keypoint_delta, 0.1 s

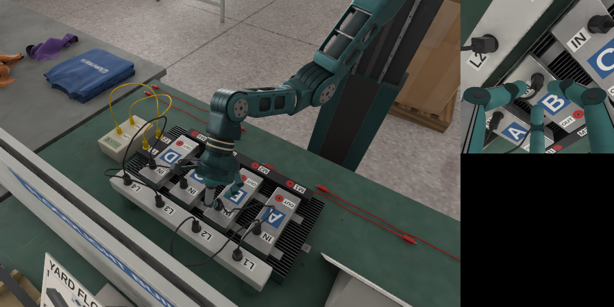R -15 605 409, 0 100 0, 35 0 94, 31, tips 0 -24 152, 21 12 153, -21 12 153. Base. Camera 769, 2 74 67, 100 -3 0

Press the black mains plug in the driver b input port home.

R501515501496500494499501502t500500500i500500500m500499500 B500500500
